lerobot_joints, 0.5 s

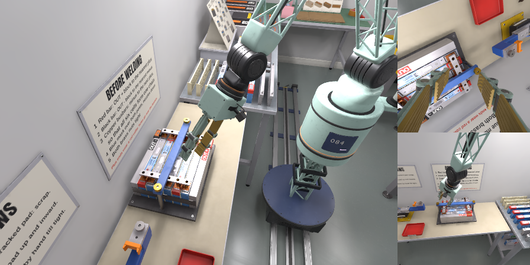R joints 51 29 121 0 0 72, 528 -615 295, 31 -38 -87, 77 -44 46, 70. Torso joints 224. Camera 1043 -472 904, -70 -17 -70, -24 97 0
{"j1.pos": 51.0, "j2.pos": 29.2, "j3.pos": 121.4, "j4.pos": -0.3, "j5.pos": 0.0, "j6.pos": 71.5, "grip.pos": 40, "t1.pos": 224.0}

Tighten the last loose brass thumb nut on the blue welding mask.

{"j1.pos": 51.0, "j2.pos": 27.4, "j3.pos": 125.6, "j4.pos": -0.4, "j5.pos": -4.6, "j6.pos": 71.6, "grip.pos": 40, "t1.pos": 224.0}
